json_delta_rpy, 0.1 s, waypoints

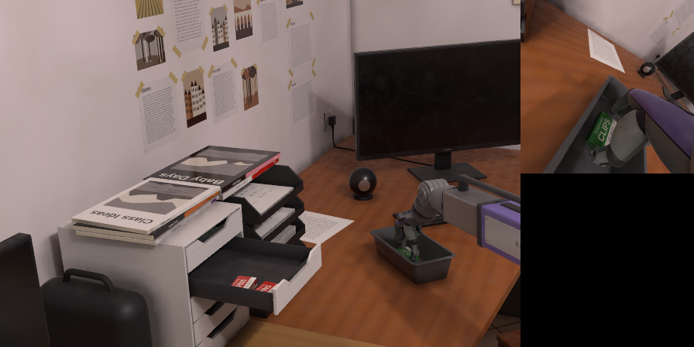R 565 -510 17, 0 0 -100, 72 -70 0, 31, tips 16 11 122, 15 80 123, 7 33 70, -8 29 64, -17 31 56. Camera 82 1229 846, 44 -84 -31, -89 -45 -6

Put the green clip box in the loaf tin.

{"arm": {"position": {"x": -0.4, "y": 1.8, "z": -19.2}, "rotation": {"roll": -0.1, "pitch": -0.3, "yaw": -0.4}, "grip": 0.17, "thumb": {"thumb_x": 0.5, "thumb_y": 14.8, "thumb_z": -3.0}, "index": {"index_x": 1.7, "index_y": -18.3, "index_z": -1.8}, "middle": {"middle_x": 0.0, "middle_y": 0.1, "middle_z": 0.0}, "ring": {"ring_x": -0.3, "ring_y": 0.3, "ring_z": -1.3}, "little": {"little_x": 0.4, "little_y": -0.7, "little_z": 1.5}}}
